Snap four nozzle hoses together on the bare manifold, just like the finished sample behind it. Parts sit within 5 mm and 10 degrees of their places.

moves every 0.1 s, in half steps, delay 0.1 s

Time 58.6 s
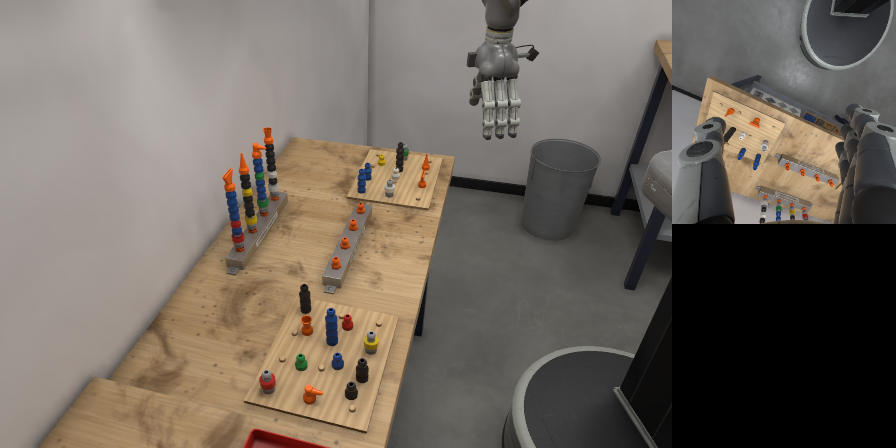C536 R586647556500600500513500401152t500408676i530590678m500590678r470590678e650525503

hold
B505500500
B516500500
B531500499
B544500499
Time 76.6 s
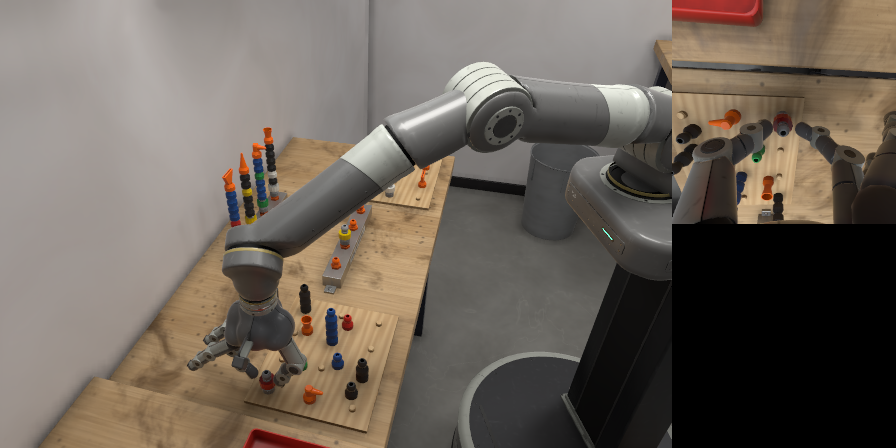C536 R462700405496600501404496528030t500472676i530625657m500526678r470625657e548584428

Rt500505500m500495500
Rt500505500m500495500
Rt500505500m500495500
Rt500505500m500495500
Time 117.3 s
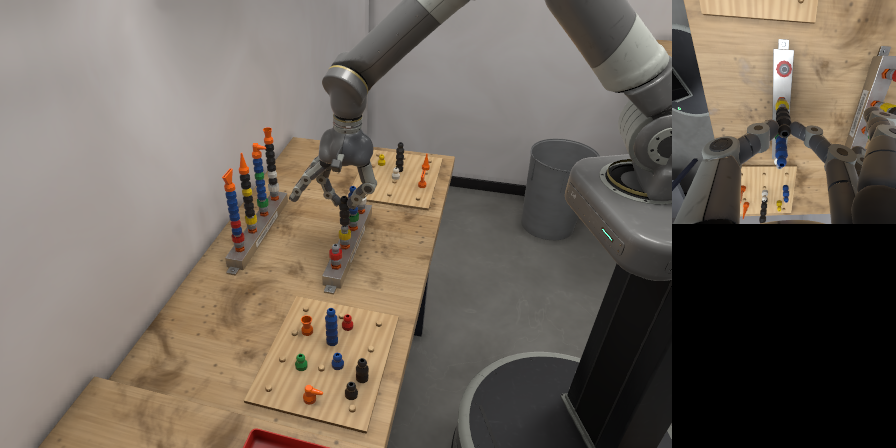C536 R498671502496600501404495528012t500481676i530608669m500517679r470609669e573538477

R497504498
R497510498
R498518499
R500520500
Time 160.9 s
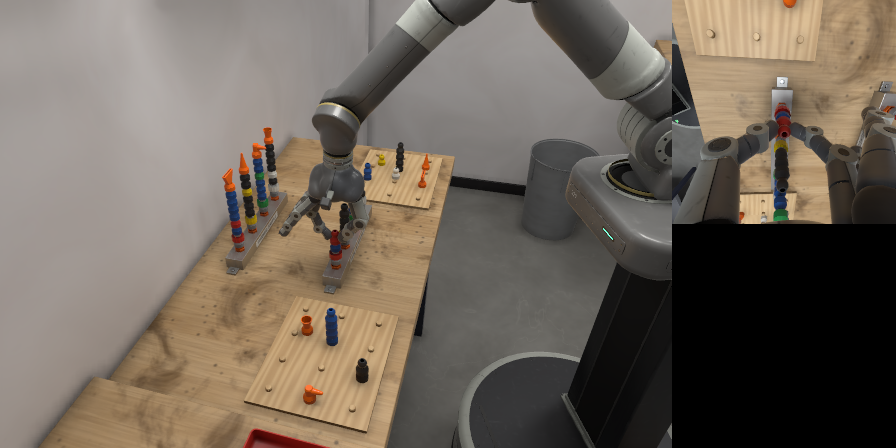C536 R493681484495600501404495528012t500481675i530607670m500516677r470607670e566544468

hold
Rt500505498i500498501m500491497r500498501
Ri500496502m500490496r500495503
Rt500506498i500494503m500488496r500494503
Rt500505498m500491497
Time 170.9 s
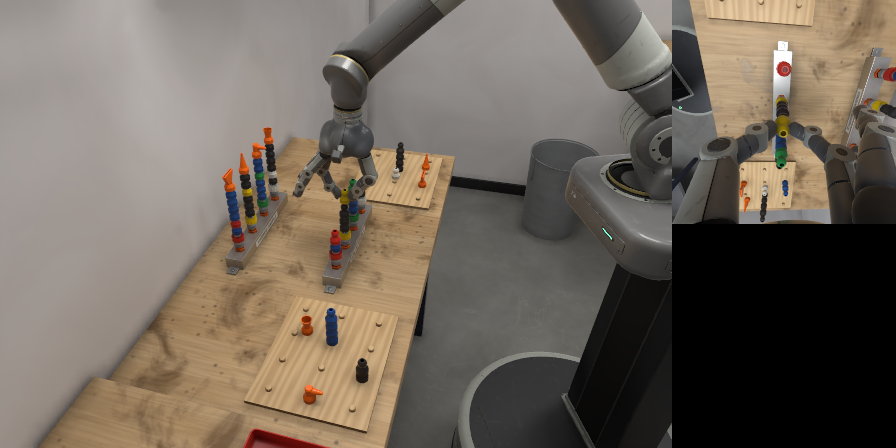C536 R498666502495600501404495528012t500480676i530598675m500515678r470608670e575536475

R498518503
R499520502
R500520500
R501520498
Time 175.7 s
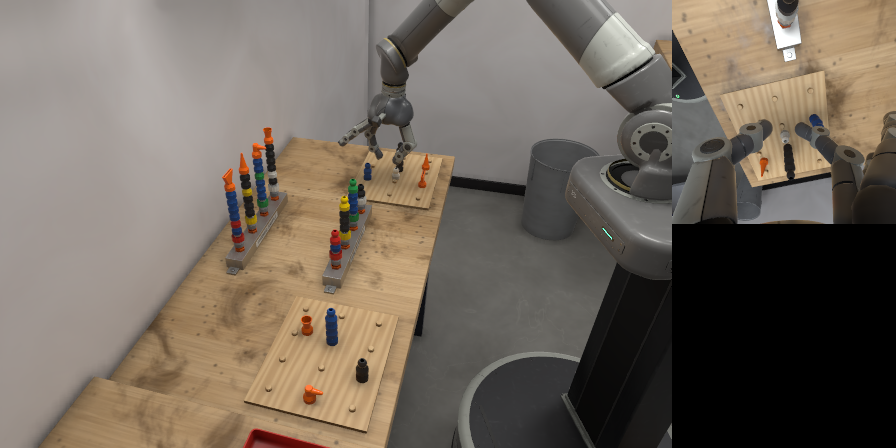C536 R528682570496600502415496553030t500472676i530625657m500525678r470625657e577549509

R531550573502508501500
R526548560502506501500
R518542540502506501500
R509528521
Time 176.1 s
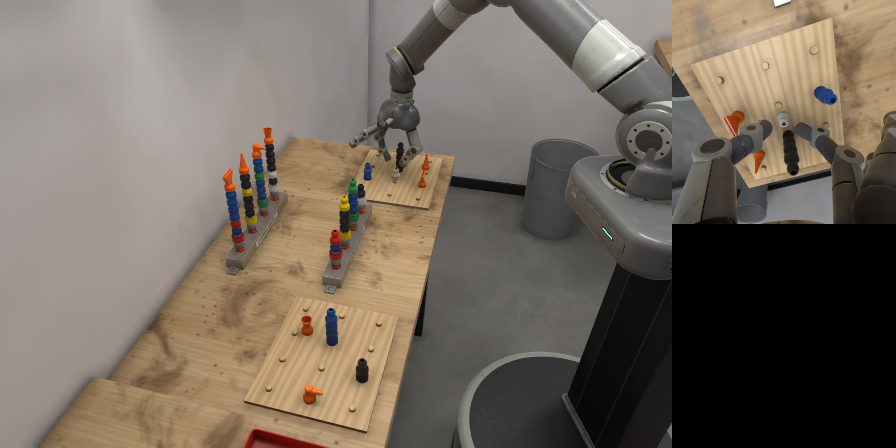C536 R534693586496600502419495558030t500472676i530625657m500525678r470625657e577560521

R504512508
hold
R500498497500500500500
R498498499
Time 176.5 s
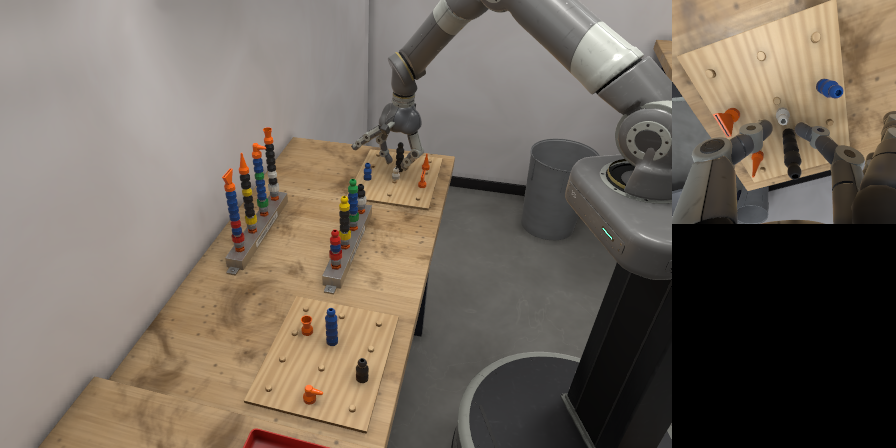C536 R536697589496600503420495559030t500472676i530625657m500525678r470625657e577563523

hold
R500506500
R500516500
R500526500
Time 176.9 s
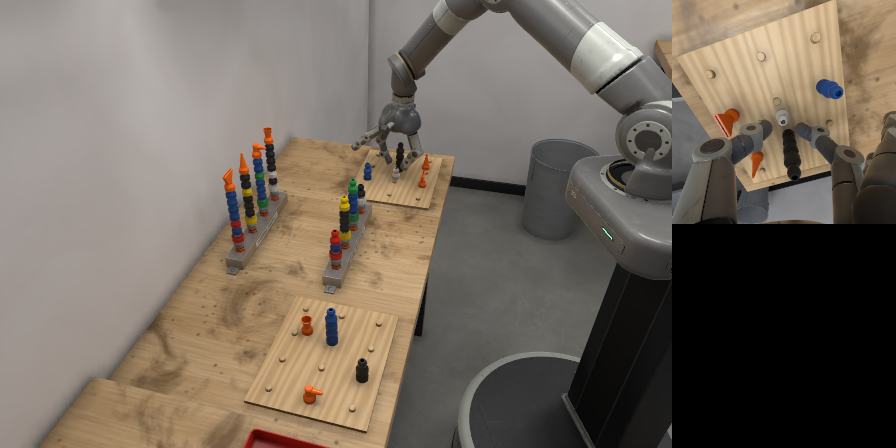C536 R536697589496600503420495559030t500472676i530625657m500525678r470625657e577563523

R501530498
R500528497
R498520499
R500514500
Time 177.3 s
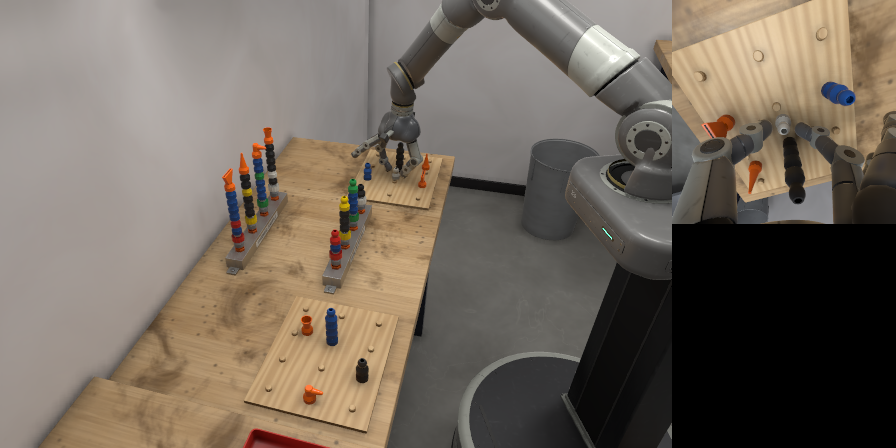C536 R536704588496600503420495559030t500472676i530625657m500525678r470625657e576567525

hold
hold
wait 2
Rt500505500m500495500
hold
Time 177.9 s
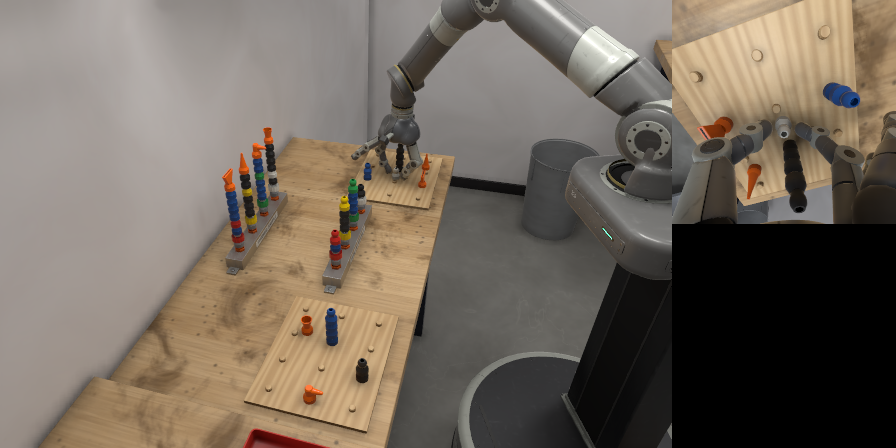C536 R536705589496600503420495559030t500472676i530625657m500525678r470625657e576568525

Rm500495500
Rt500505500m500495500
Rt500505500m500495500
Rm500495500
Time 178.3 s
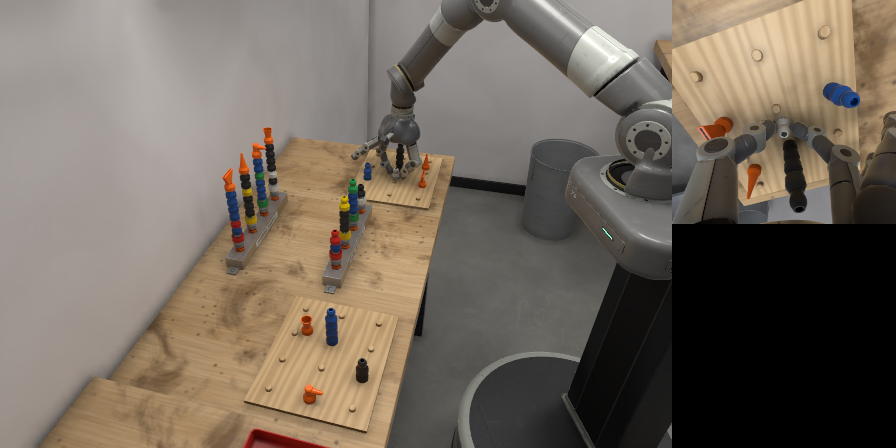C536 R536705589496600503420495559020t500477676i530625657m500521678r470625657e576568525

Rt500500501m500499500
Rt500502499i500499501m500495498r500498501
Rt500504498i500494505m500493497r500495504
Ri500493506r500493506
R500492500t500506498i500492506m500492498r500493506
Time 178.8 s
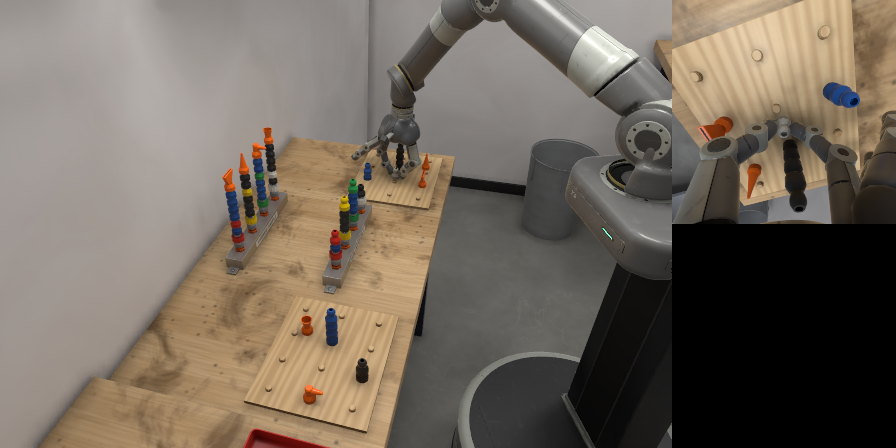C536 R536705589496600503420495559014t500479676i530622659m500517678r470622659e576568525

R500474500i500492506m500493498r500492506
R497456493500498500500i500492506m500493498r500493505
R489440478500494500500t500506498i500493505m500492497r500493505
R478434458500490500500i500492505m500490496r500492505
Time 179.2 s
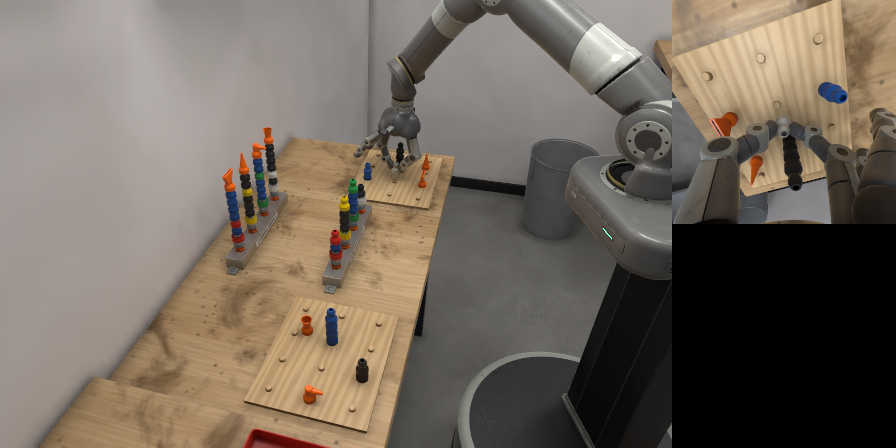C536 R535700588496600503419495559012t500480675i530614665m500516678r470614666e577564524

R468438438500488500500t500507498i500492505m500489496r500492505
R461448426498486499500i500492505r500492505
R459454422498484499500i500492505r500492505
R458458421498484499500i500492504r500493504
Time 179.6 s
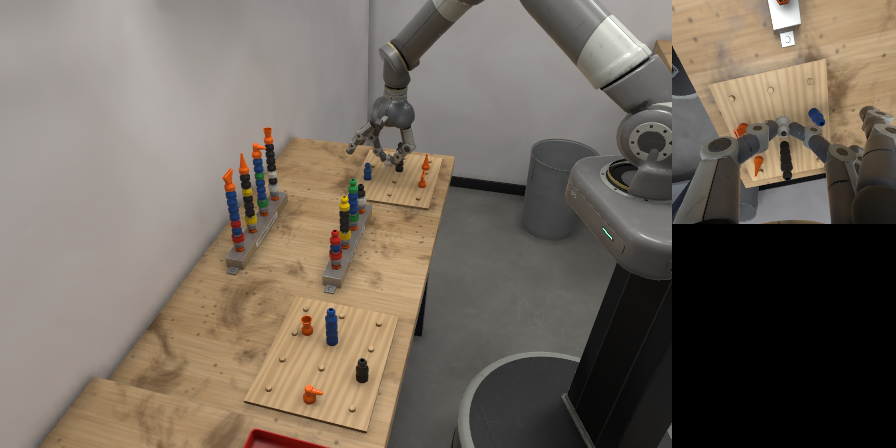C536 R529686576495600503414494551011t500481675i530605671m500516678r470605671e577553514

R459462420501484498500
R455466417501484498500
R454468416498486499500i500497501r500498501
R457474418498486499500
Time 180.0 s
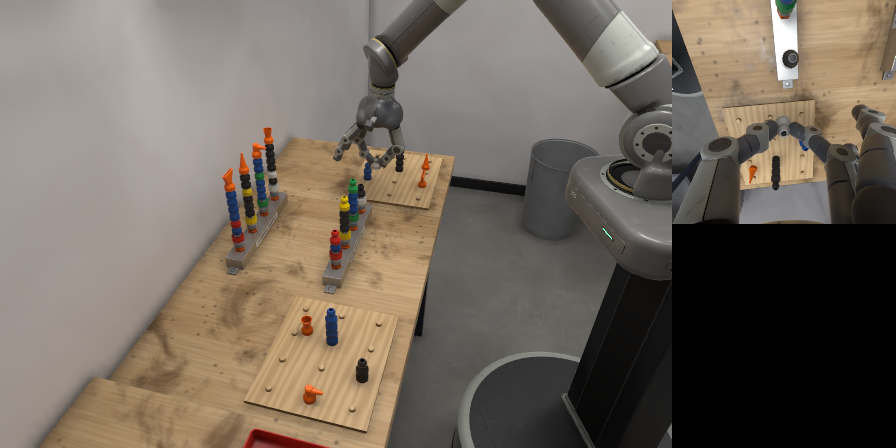C536 R518677556495600503408495539011t500481676i530597675m500516678r470599675e576545502

R459482422498484499500
R465494431498486499500
R477512457500492500500
R488518479499496502500
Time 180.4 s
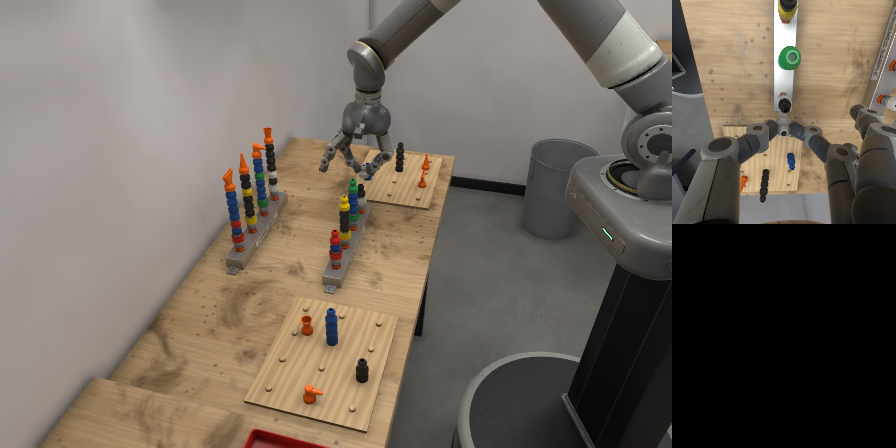C536 R510674540496600502404495529011t500481676i530595676m500516678r470598675e575542494

R496512492
hold
R500498500500500500500
hold
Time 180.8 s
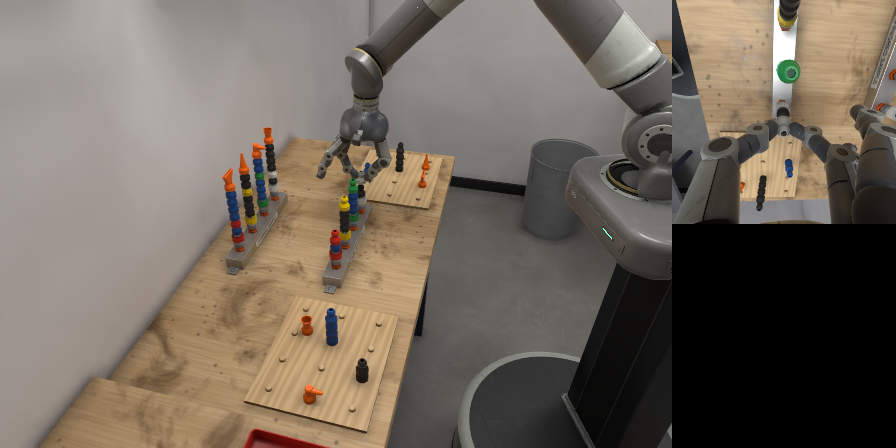C536 R509676538495600501404495528011t500481676i530595676m500516678r470598676e574543494

hold
R500506503
R499512502
R499518502
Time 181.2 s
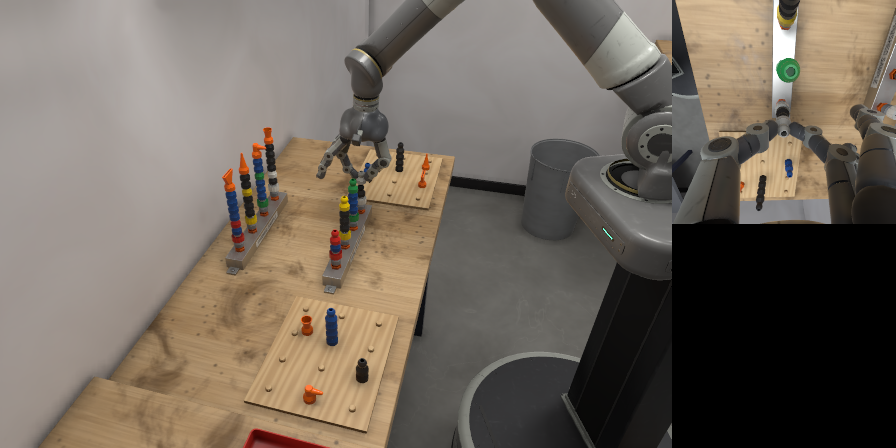C536 R509677539495600501404495528011t500481676i530595676m500516678r470598676e573543494

R500520500
R500522500
R500520500
R500518500
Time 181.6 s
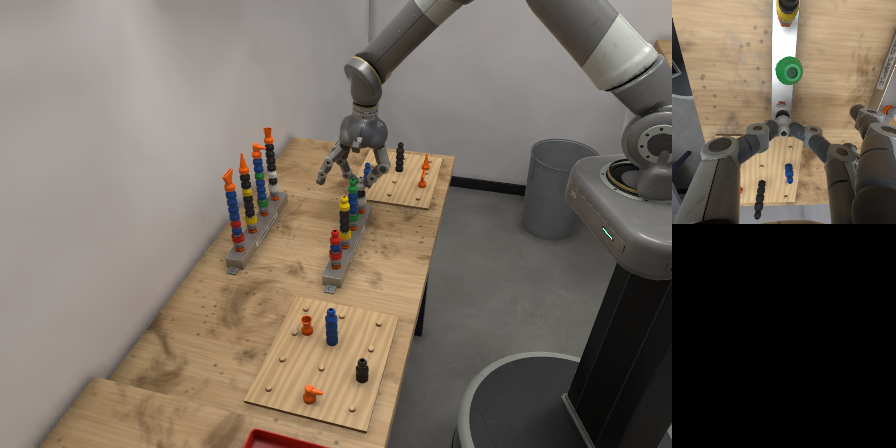C536 R508681539495600501404495528011t500481676i530595676m500516678r470597676e572546495

R502522501t500506498i500501500m500492497
R500524500t500504499i500505498m500494498r500502498
R500526500i500508496r500506497
Ri500509495r500508496
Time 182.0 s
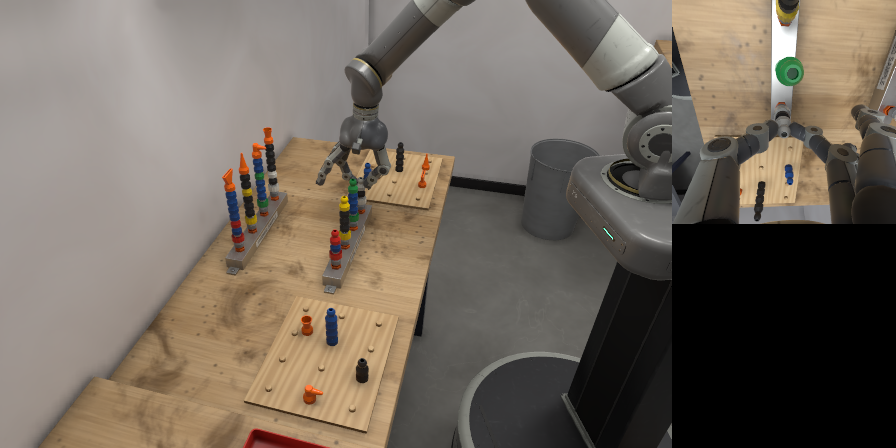C536 R508682538495600501404495528011t500481675i530597675m500516677r470598675e571546495

hold
Ri500505497r500504497
hold
hold
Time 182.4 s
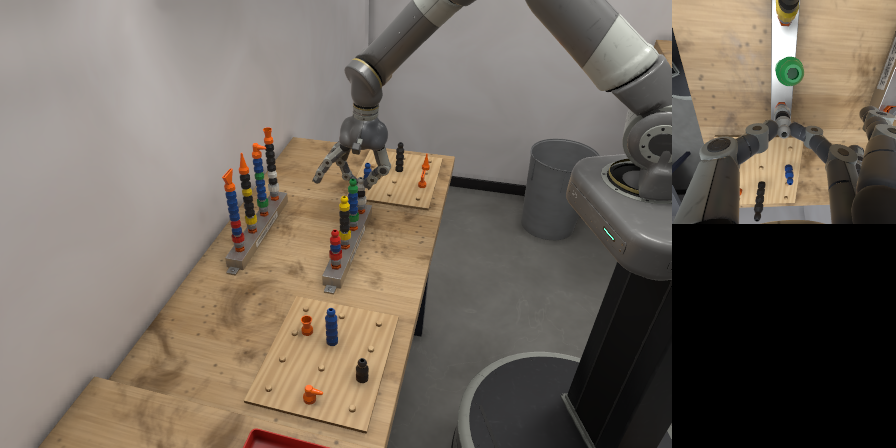C536 R508682538495600501404495528012t500481675i530605671m500516677r470605671e571546495

R502514501
R502504501
R500498500t500504499i500502499r500501499
R500494500
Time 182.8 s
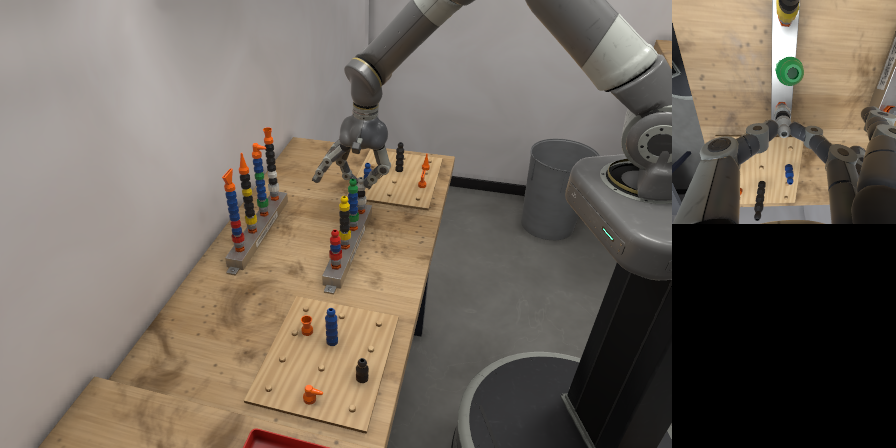C536 R508681538495600501404495528012t500481675i530606670m500516677r470606670e571546495

hold
Rt500505498i500499501m500491497r500499501
Rt500506498i500496503m500490496r500497503
Ri500493504m500489496r500495503
Rt500505498i500495503m500491497
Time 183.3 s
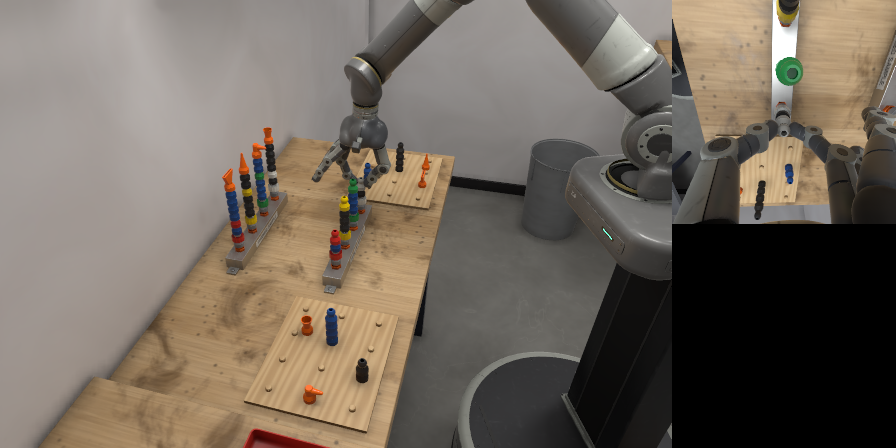C536 R508681538495600501404495528012t500481675i530607670m500516678r470607670e572546495

R502500501t500502499i500501499m500497499r500500499
R502502501t500499500i500505497m500501500r500504497
Rt500498500m500503500
Rt500496500m500504500
Rt500495500m500504500
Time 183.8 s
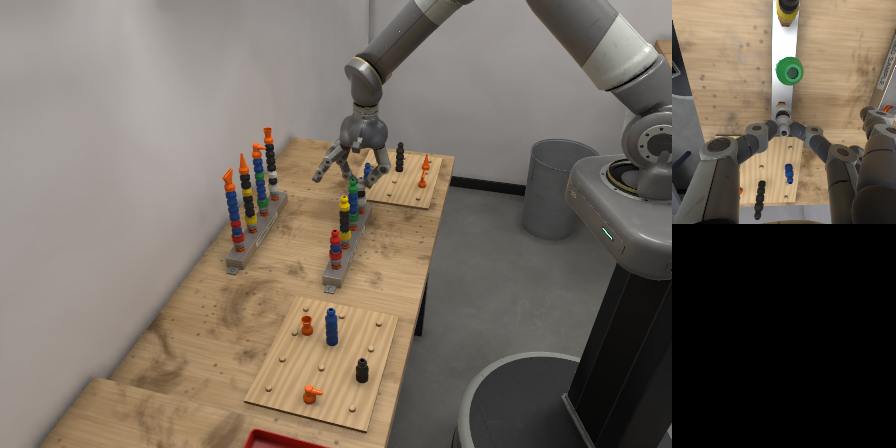C536 R509681538495600501404495528014t500480675i530606670m500517678r470606670e572546495

Rt500493500i500509494m500507500r500508495
Rt500495500i500513491r500510494
Ri500514490r500510493
R498488499i500510492r500509494
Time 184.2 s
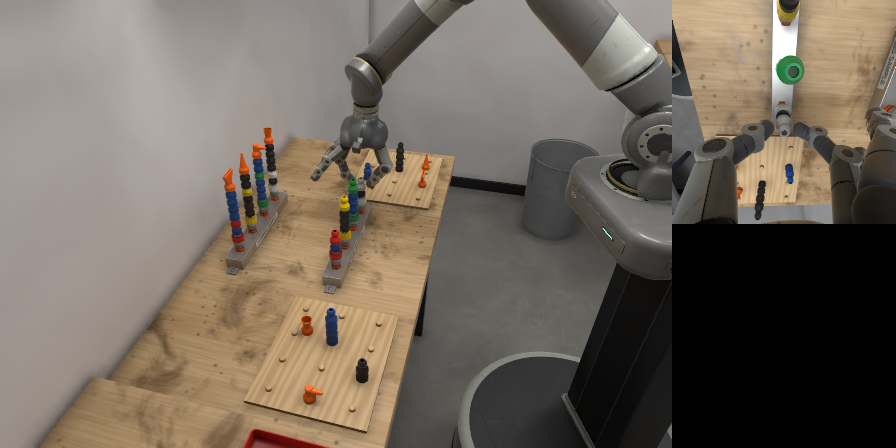C536 R509681539495600501404495528026t500474676i530613666m500524678r470612666e572546495

R500468500i500506495r500508494
R500444493
R500424476i500502498r500504497
R499424453
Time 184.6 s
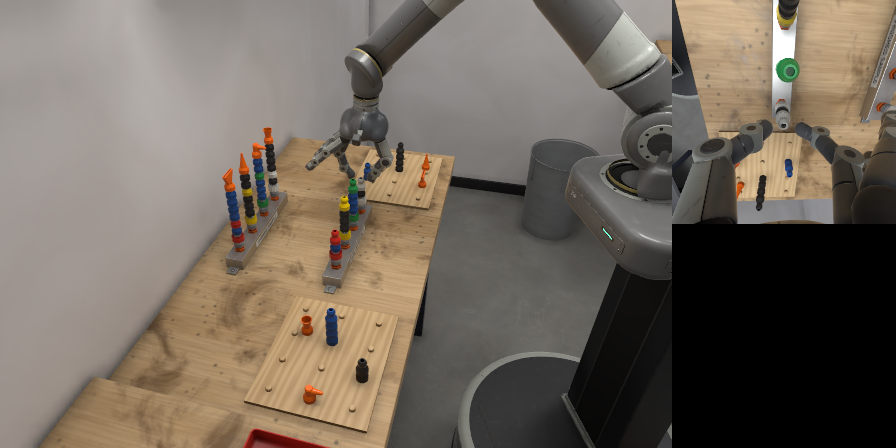C536 R509675538495600501404495528029t500473676i530623658m500525678r470622659e574542493

R499440426
R498462408
R498480398
R498494396
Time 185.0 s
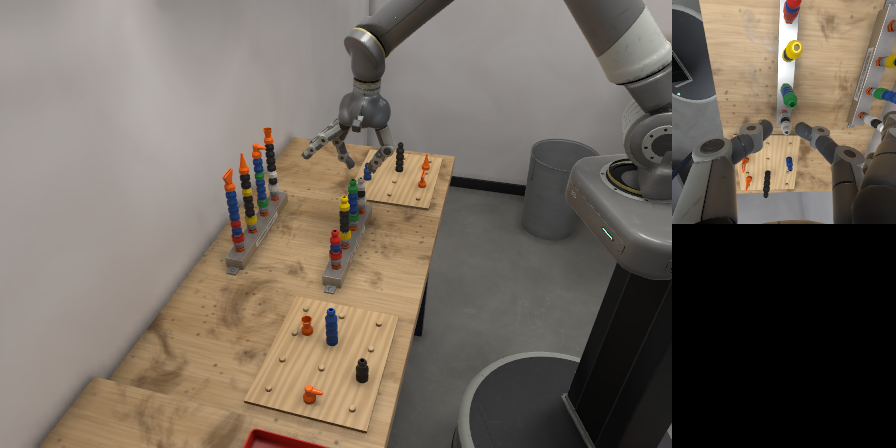C536 R508661523494600502404494528029t500473676i530624657m500525678r470625657e581533483

R498502396
R498506396
R499512397
R498516398
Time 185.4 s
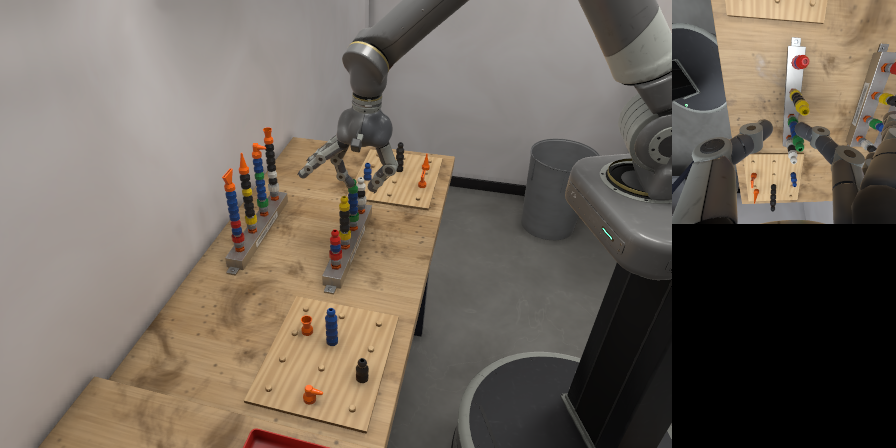C536 R507661500495600502404495528029t500473676i530624657m500525678r470625657e583530473

R498518398
R498522398
R499524397
R498526398
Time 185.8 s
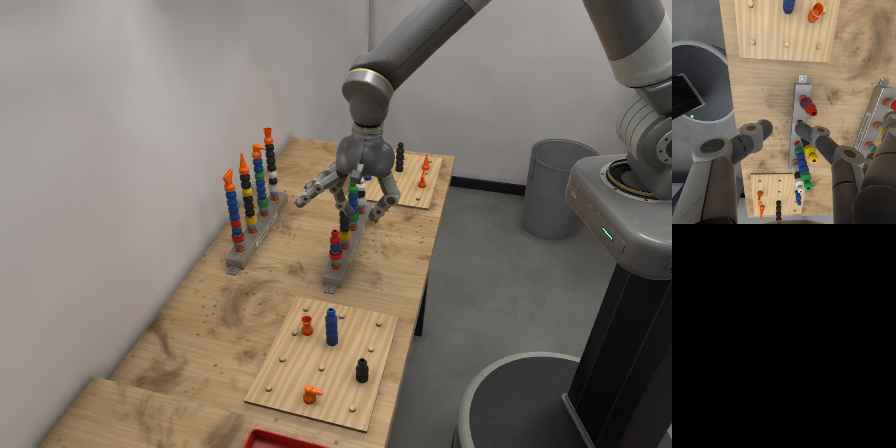C536 R507664480495600502404495528029t500473676i530624657m500525678r470624657e583530464

R499528401
R499530401
R497532400
R499534401
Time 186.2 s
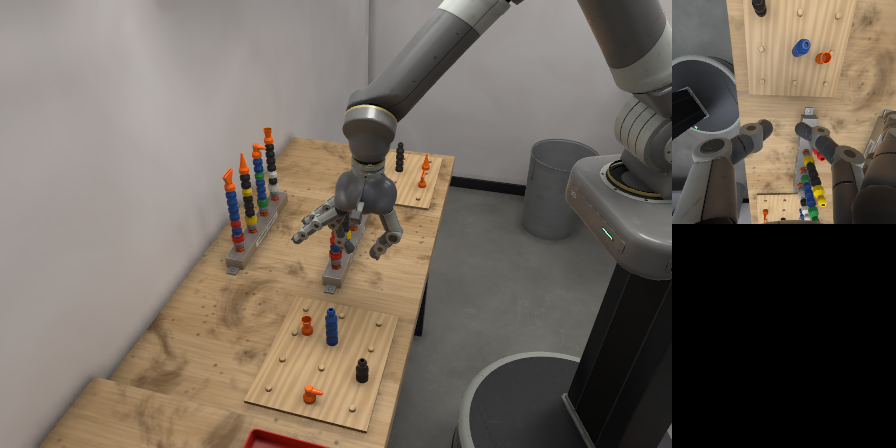C536 R506671455495600502404495528029t500473676i530624657m500525678r470624657e579532455

R497534403
R499538404
R499540404
R498542408
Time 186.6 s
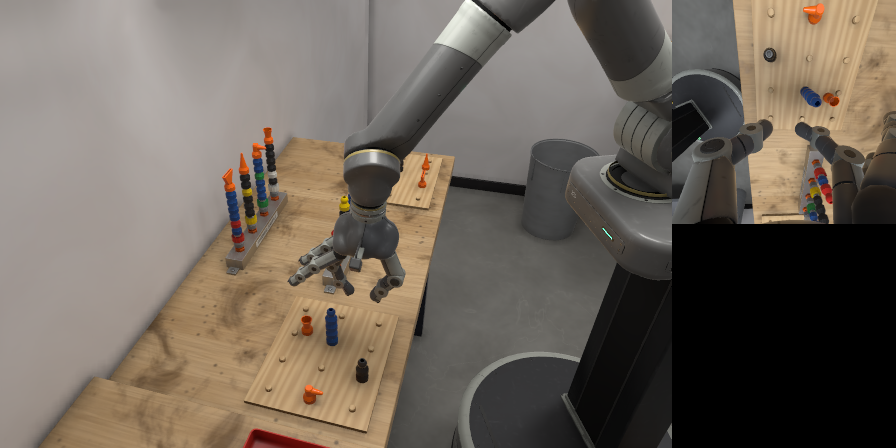C536 R506678436495600502404495528029t500473676i530624657m500525678r470624657e575537443

R499542414
R499540428
R498536450
R498524474
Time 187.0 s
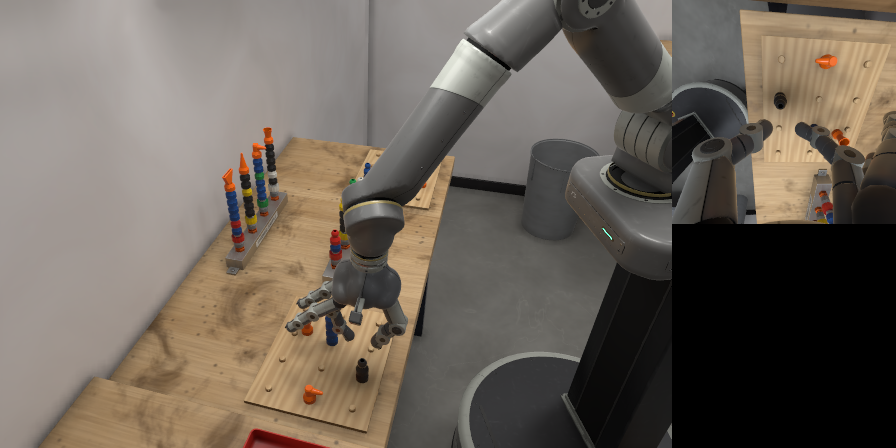C536 R505687416496600502404495528029t500473676i530624657m500525678r470624657e571545432

R500510493
hold
hold
hold
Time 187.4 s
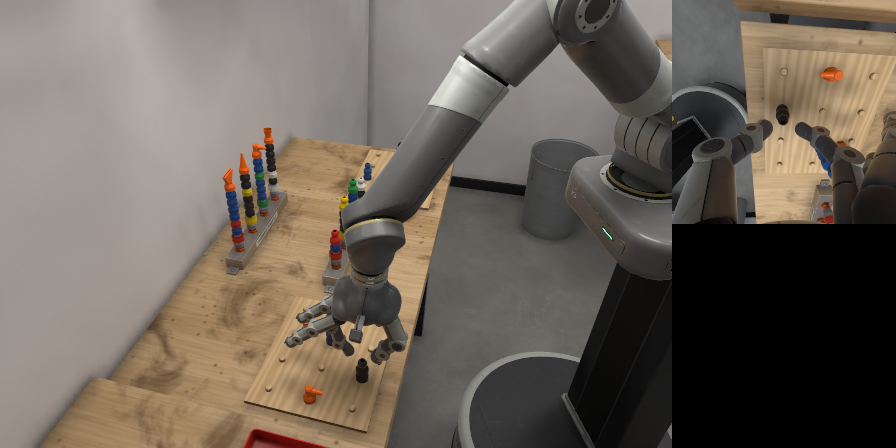C536 R505692411495600502404495528029t500473676i530624657m500525678r470624657e569547430

R500510500
R500522500
R500530500
R500530500
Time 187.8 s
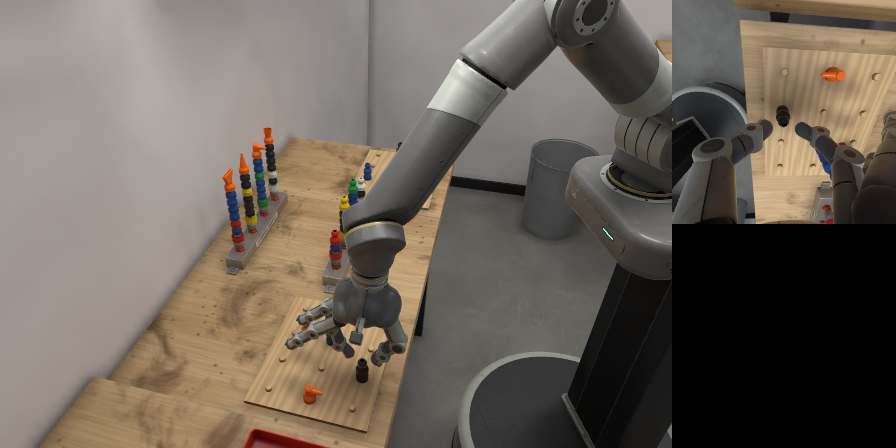C536 R505694411495600501404495528029t500473676i530624657m500525678r470624657e568549430

R500524500
R500516500
R500508500
R500502500
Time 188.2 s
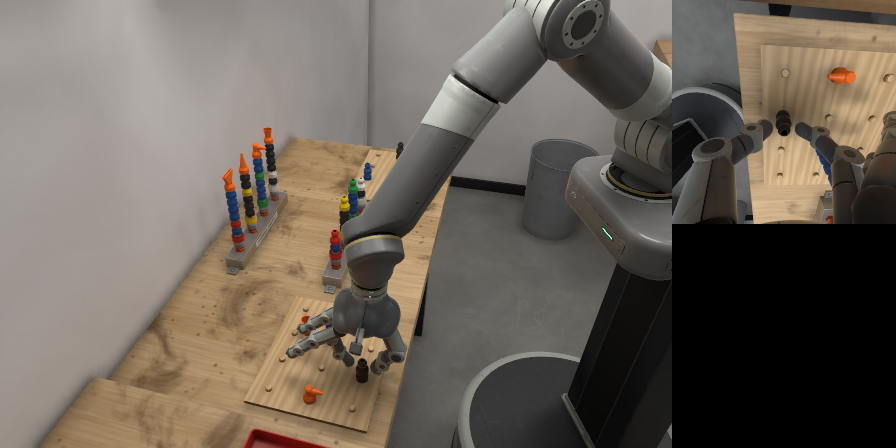C536 R505700411495600501404495528029t500473676i530624657m500525678r470624657e566552429

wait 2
Rt500504500m500495500
hold
Rt500504500
Rt500504500m500495500
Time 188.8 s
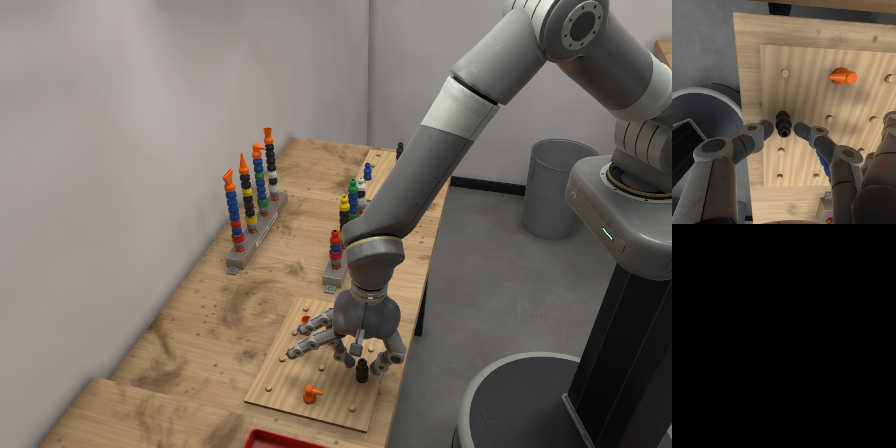C536 R505700411495600501404495528024t500475676i530624657m500522678r470624657e566552429

Rt500504500m500495500
Rt500504500
Rt500504500m500495500
Rt500499500m500499500
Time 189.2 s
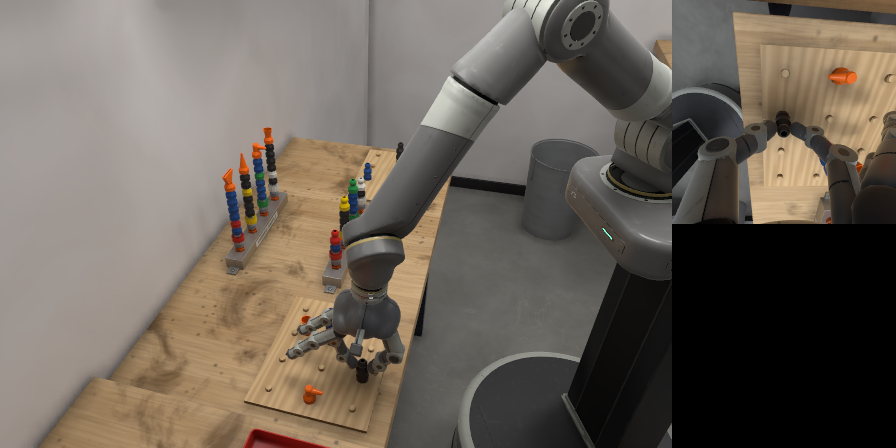C536 R505700411495600501404495528015t500479676i530624657m500518678r470624657e566552429

Rt500502499i500499501m500495498
Rt500504499i500495504m500493497r500496503
R500490500i500493506r500494505
R500470500t500505499i500492506r500494505e511482512
R500446507t500505498i500493505m500492497r500492506
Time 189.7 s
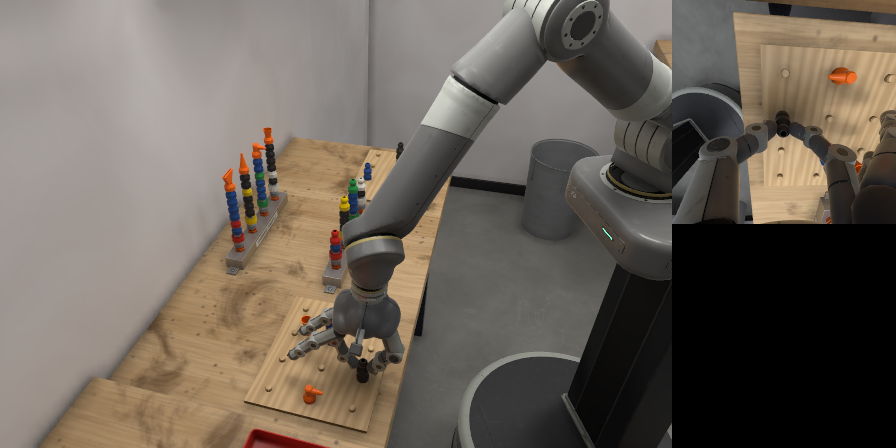C536 R505699411495600501404495528013t500479676i530621660m500516678r470621660e566552429

R499424519t500506498i500492506m500491497r500492506
R498416538t500507497i500492505m500490496r500492506
R496420558i500492505m500489496r500492505
R493430576i500492505r500492505
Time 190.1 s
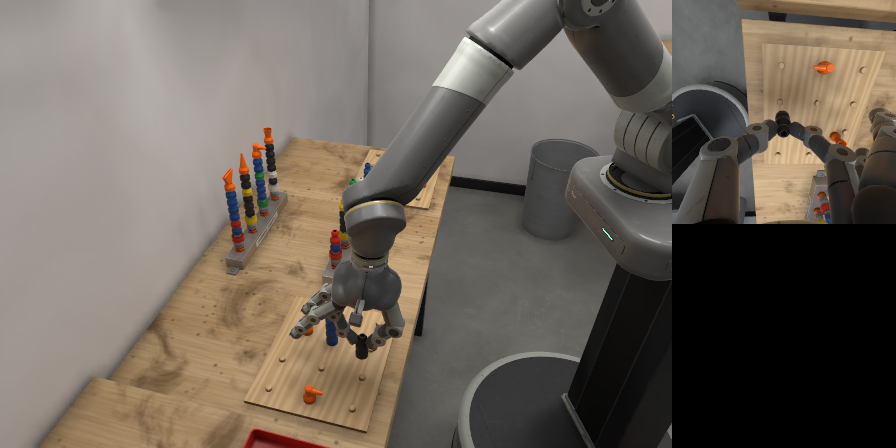C536 R505684415494600501404494528012t500480676i530612667m500516678r470613667e573542435

R492440587i500493504r500492505
R492448592t500507498i500493504r500492505
R493454593i500492504r500493504
R492458595
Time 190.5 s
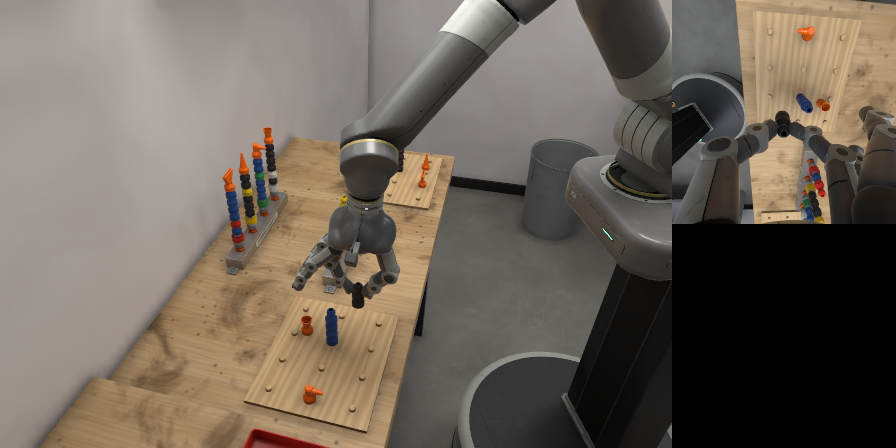C536 R504670434495600501404494528012t500480675i530603672m500516678r470603672e579534446

R490460598i500494503
R490464601
R492468602r500498501
R492472602
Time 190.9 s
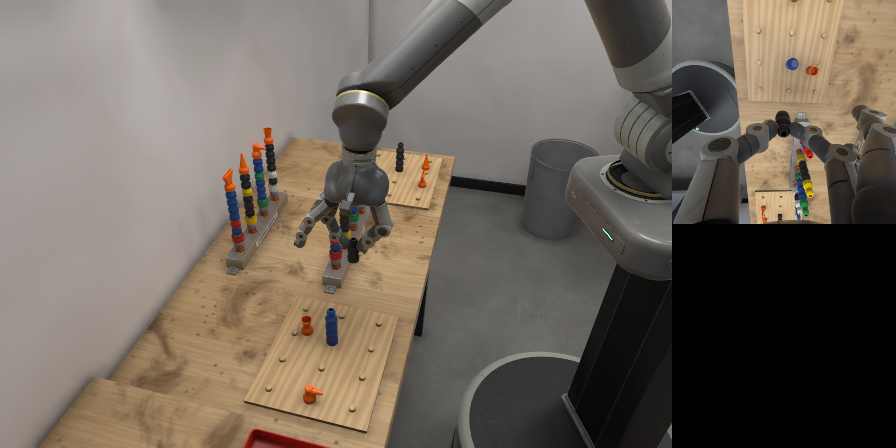C536 R502661455495600501404495528012t500480676i530596675m500516678r470599675e582530456

R490474601
R491476604
R491480604
R492486602
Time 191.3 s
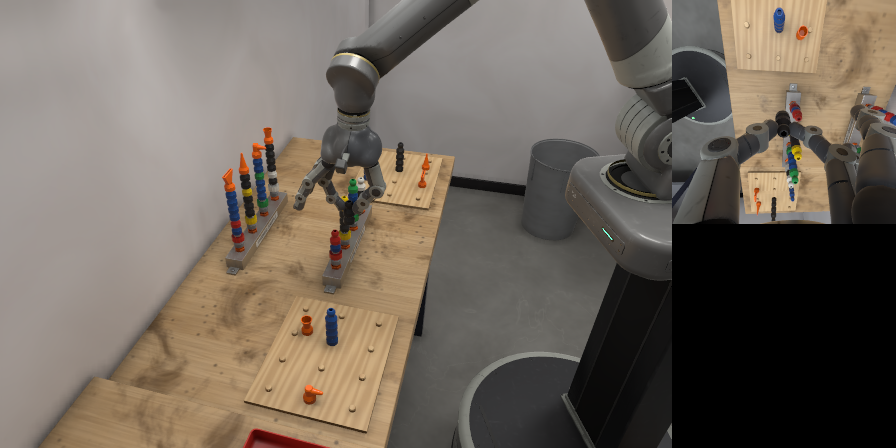C536 R500655478495600501404495528012t500480676i530595676m500516678r470598676e583529464

R491492599
R494504581
R496518554
R496518527
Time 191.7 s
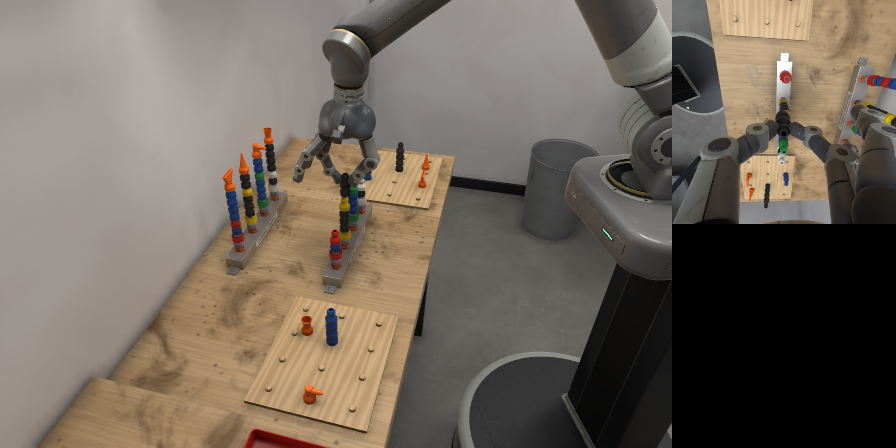C536 R499653497495600501404495528012t500480676i530595676m500516678r470597676e581531472

R500510507
hold
R500498500
hold
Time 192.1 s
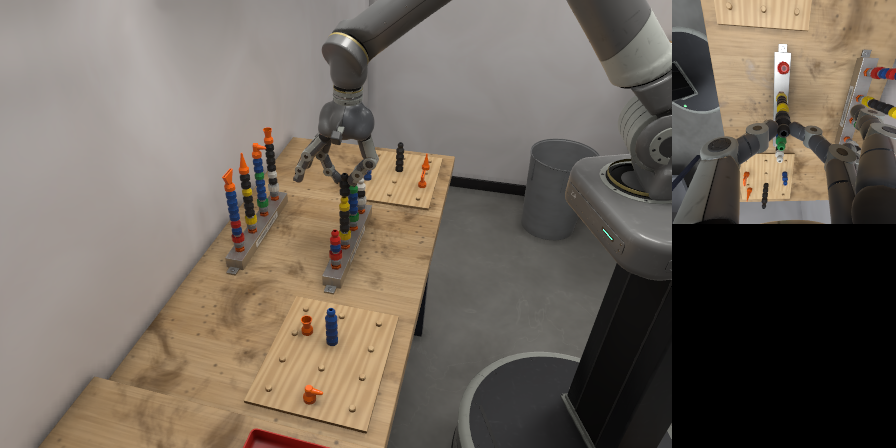C536 R498656502495600501404495528012t500480676i530595676m500516678r470597676e579533474

R498502499
R497508498
R497514498
R498518499
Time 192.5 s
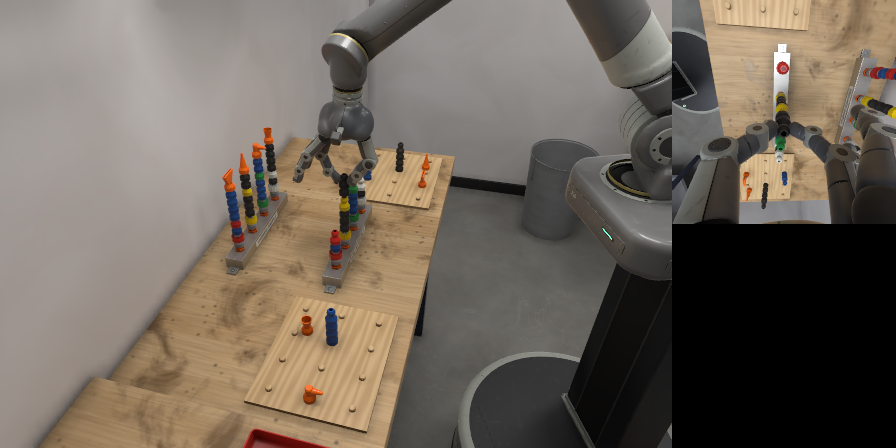C536 R498657502495600501404495528012t500480676i530595676m500516678r470597676e579533474

R500520500
R500522500
R500520500
R501516498
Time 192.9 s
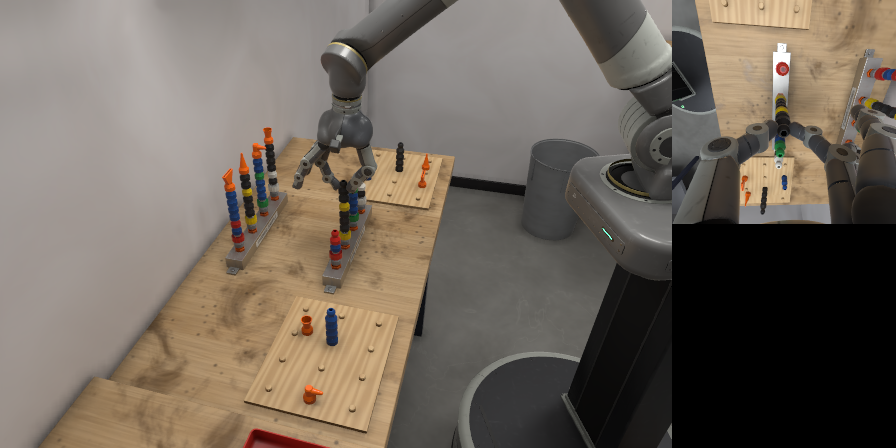C536 R498661502495600501404495528012t500480675i530595676m500516678r470597676e577535474

R501520498t500504499i500503499m500494499r500502499
R500522500i500507497r500505497
R500522500t500503499i500509496m500493498r500507496
Ri500508496r500507496
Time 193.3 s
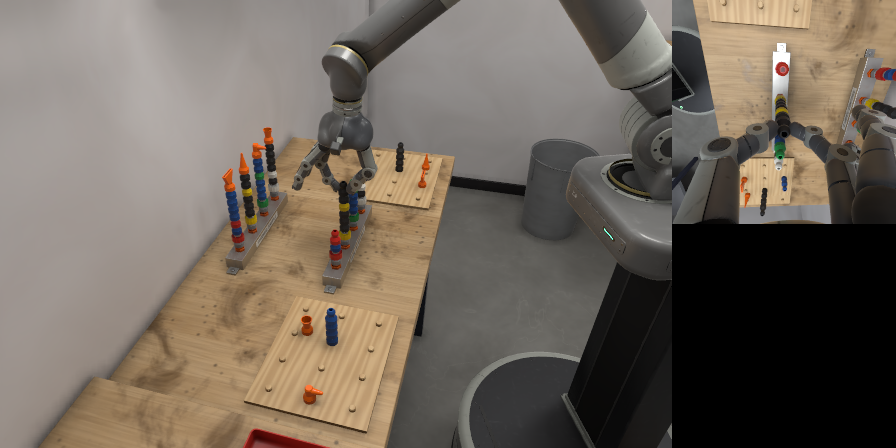C536 R498662502495600501404494528012t500481675i530598675m500516677r470599675e576535474

hold
Ri500504498r500504498
hold
R501516498
R501506498
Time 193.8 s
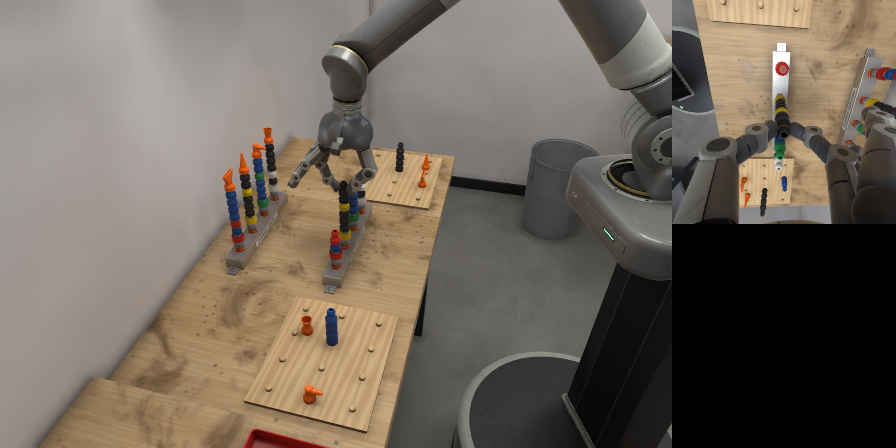C536 R498662502495600501404494528012t500480675i530607670m500516677r470607670e576535474

R500500500i500501499r500501499
R500496500
R500494500
hold
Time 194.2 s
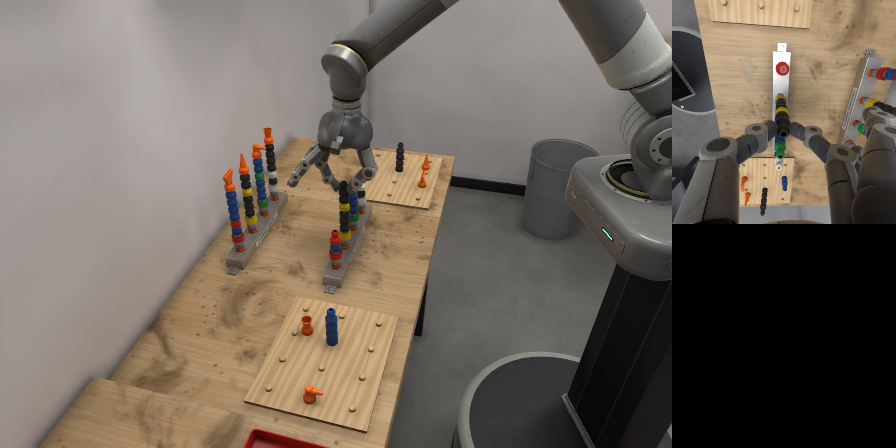C536 R498661502495600501404495528013t500480675i530608670m500516677r470608670e577535474

Rt500506498i500497501m500491497r500498501
Rt500507498i500495503r500495503
Ri500493504m500489496r500494503
R501498498t500504499i500498501m500495498r500498501
R501500498t500499500i500503498m500501500r500503498
